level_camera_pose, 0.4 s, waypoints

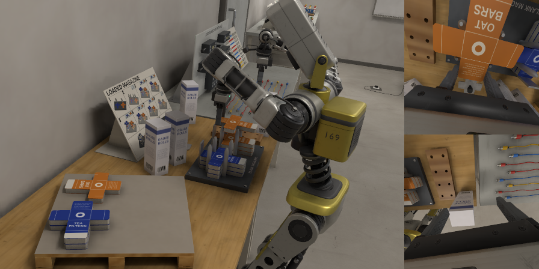R 315 528 1864, 0 100 0, 14 0 99, 110. L 130 625 1583, -2 100 0, -29 0 -96, 56. Base. Camera 771, 4 40 91, 100 -9 0
R579632716500600500514500599110 L532656646498600500471500404056 B500500500

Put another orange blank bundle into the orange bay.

L532667646498600500471500404042
